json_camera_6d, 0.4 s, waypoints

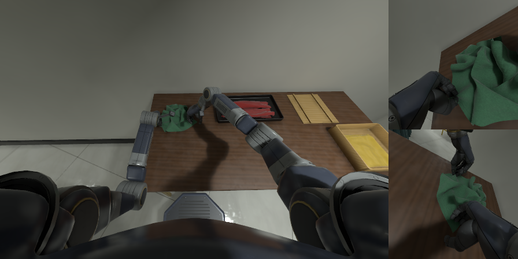R 7 -47 803, 16 62 76, -93 -17 33, 43, tips 15 18 124, 21 75 125, 4 76 126, -13 76 122, -28 78 110. L -210 -35 805, 3 52 85, 30 81 -50, 0, tips 15 -42 122, 21 -56 124, 4 -58 124, -12 -55 121, -28 -57 110. Base. Head 0 57. Camera 672, 0 -54 -84
{"right": {"position": [0.007, -0.047, 0.803], "rotation": [-0.333, 0.764, -0.553, -0.929, -0.166, 0.331], "gripper": 0.043, "thumb": [0.015, 0.018, 0.124], "index": [0.021, 0.075, 0.125], "middle": [0.004, 0.076, 0.126], "ring": [-0.013, 0.076, 0.122], "little": [-0.028, 0.078, 0.110]}, "left": {"position": [-0.210, -0.035, 0.805], "rotation": [0.952, -0.277, 0.132, 0.305, 0.809, -0.502], "gripper": 0.000, "thumb": [0.015, -0.042, 0.122], "index": [0.021, -0.056, 0.124], "middle": [0.004, -0.058, 0.124], "ring": [-0.012, -0.055, 0.121], "little": [-0.028, -0.057, 0.110]}, "base": [0.000, 0.000, 0.000], "head": [0.002, 0.999]}

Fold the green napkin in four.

{"right": {"position": [0.036, -0.033, 0.798], "rotation": [-0.461, 0.718, -0.522, -0.874, -0.264, 0.408], "gripper": 0.042, "thumb": [0.015, 0.018, 0.124], "index": [0.021, 0.076, 0.125], "middle": [0.004, 0.077, 0.127], "ring": [-0.013, 0.076, 0.122], "little": [-0.027, 0.079, 0.110]}, "left": {"position": [-0.211, -0.032, 0.807], "rotation": [0.952, -0.277, 0.133, 0.305, 0.806, -0.507], "gripper": 0.000, "thumb": [0.016, -0.044, 0.121], "index": [0.020, -0.054, 0.123], "middle": [0.004, -0.058, 0.124], "ring": [-0.012, -0.055, 0.121], "little": [-0.028, -0.057, 0.110]}, "base": [0.000, 0.000, 0.000], "head": [0.002, 0.998]}
